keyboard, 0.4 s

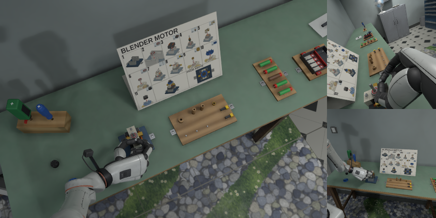R -97 1012 311, 6 58 81, 100 2 -9, 0, tips 25 55 154, 27 75 156, 10 64 89, -15 60 79, -31 59 72. Base. Camera 1928, 0 92 40, 100 0 0

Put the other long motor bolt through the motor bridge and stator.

> f10
